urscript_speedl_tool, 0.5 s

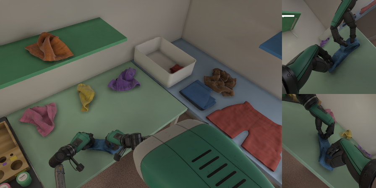R -65 985 550, -13 99 9, -79 -16 59, 11, tips 15 34 124, 21 60 126, 4 60 125, -13 61 122, -28 63 110. L -171 995 572, 27 86 43, -44 51 -74, 0, tips 15 -40 124, 21 -53 125, 4 -53 125, -13 -49 122, -28 -50 109. Base. Camera 1015, 6 72 69, 100 -9 0

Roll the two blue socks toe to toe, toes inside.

speedl(in_tool([0.002, 0.004, 0.003, 0.60, 0.01, -0.02]), a=5) # right
rq_move(217) # right
set_thumb([0.000, 0.000, 0.000]) # right
set_index([0.000, 0.000, 0.000]) # right
set_middle([0.000, 0.002, 0.000]) # right
set_ring([0.000, 0.002, 0.000]) # right
set_little([0.000, 0.002, -0.002]) # right
speedl(in_tool([0.000, 0.000, 0.000, 0.00, 0.00, 0.00]), a=5) # left
rq_move(255) # left
set_thumb([0.000, 0.000, 0.000]) # left
set_index([0.000, 0.000, 0.000]) # left
set_middle([0.000, 0.000, 0.000]) # left
set_ring([0.000, 0.000, 0.000]) # left
set_little([0.000, 0.000, 0.000]) # left
set_base([0.000, 0.000, 0.000])
